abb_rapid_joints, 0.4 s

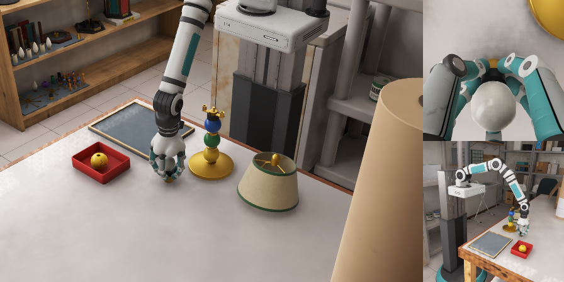R joints -9 65 81 0 35 -45, 652 92 33, 0 0 -100, 59 81 0, 27, tips 0 -21 148, 20 -7 148, 13 17 148, -12 18 148, -20 -7 148. Torso joints 897. Base. Camera 1581 910 1005, -67 -48 -57, -60 80 4
MoveAbsJ [-8.8,64.8,80.6,-0.1,34.6,-45.0], vmax, fine, tool0;
g_MoveTo 26.6;
Set_thumb [0.0,-21.0,148.0];
Set_index [20.2,-6.8,148.1];
Set_middle [12.5,17.3,147.9];
Set_ring [-12.4,17.6,148.0];
Set_little [-20.3,-6.9,148.0];
Set_torso [897.4];
Set_base [0.0,0.0,0.0];

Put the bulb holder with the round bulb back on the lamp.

MoveAbsJ [-9.0,60.9,83.2,-0.2,36.0,-48.8], vmax, fine, tool0;
g_MoveTo 8.7;
Set_thumb [0.0,1.8,133.4];
Set_index [-9.9,2.9,126.5];
Set_middle [-5.7,-8.0,127.1];
Set_ring [5.9,-8.7,126.4];
Set_little [9.1,2.5,127.1];
